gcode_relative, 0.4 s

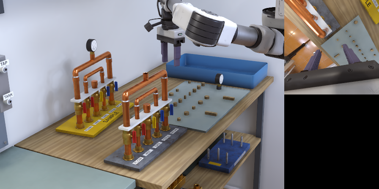R 620 61 271, -1 3 -100, 89 -45 -2, 64. Base. Camera -157 1541 756, 49 -80 -34, -86 -51 -4

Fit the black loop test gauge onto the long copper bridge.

G91 G1 X-1.0 Y-90.0 Z-29.7 A-0.4 B0.2 C-13.0 S64.2
